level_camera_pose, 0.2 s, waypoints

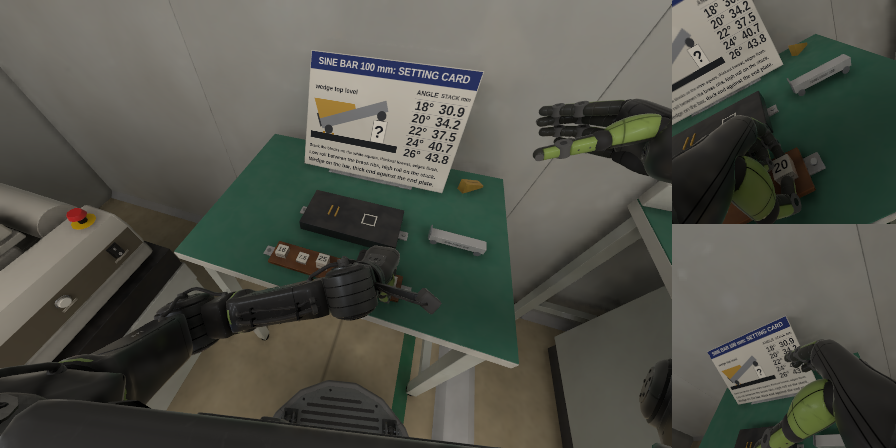R 286 202 323, -80 39 45, 50 4 87, 96, tips 15 -12 123, 21 106 124, 4 106 125, -13 107 122, -28 104 102. L 115 517 256, 25 97 2, -31 10 -94, 11, tips 17 -27 107, 18 -64 108, 6 -43 74, -10 -40 66, -22 -39 60. Base. Camera 1331, 0 78 63, 100 0 0
R572550331420539545550504587096t500500500i500500500m500500500r500500500l500500500 L529629314525597502469510406011t500500500i500500500m500500500r500500500l500500500 B500500500

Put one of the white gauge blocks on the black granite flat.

L529629314525597502469510406009t500498498i501503498m500500499r500500499l501500499
